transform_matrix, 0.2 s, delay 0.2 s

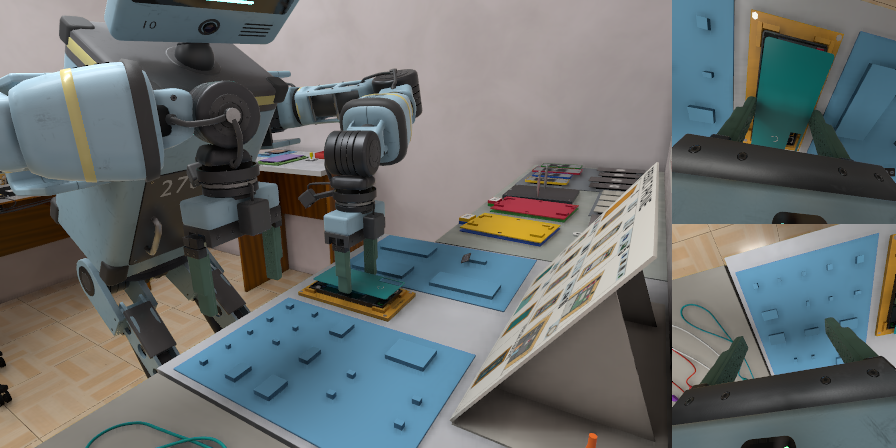R 467 -229 865, 0 0 -100, 0 100 0, 100. L 485 5 787, 0 0 -100, 2 100 0, 68. Base. Camera 855 -558 1098, -56 77 -31, 82 58 -5
right matrix: -1.000 0.000 0.000 0.467 0.000 1.000 0.004 -0.229 0.000 0.004 -1.000 0.865; gripper: 0.100
left matrix: -1.000 0.017 0.002 0.485 0.017 1.000 0.005 0.005 -0.002 0.005 -1.000 0.787; gripper: 0.068
base: 0.000 0.000 0.000

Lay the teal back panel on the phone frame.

right matrix: -1.000 0.000 0.000 0.468 0.000 1.000 0.003 -0.229 0.000 0.003 -1.000 0.865
left matrix: -1.000 0.002 -0.004 0.480 0.002 1.000 0.002 0.001 0.004 0.002 -1.000 0.782; gripper: 0.064
